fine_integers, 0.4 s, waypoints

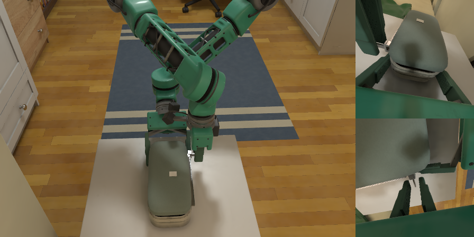R 375 -21 41, 0 -1 -100, -100 0 0, 21. L 370 -101 22, 89 1 -45, 1 -100 0, 99. Base. Camera 914 -100 684, -73 3 -68, 4 100 0
37463,-2138,4068,22189,-22146,59,2116,37038,-10123,2209,-26703,-57,-16466,9915,0,0,0

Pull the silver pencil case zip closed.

37465,-2159,3625,22213,-22166,47,16,36993,-10136,2114,-26705,-37,-16467,9100,-19,2,0
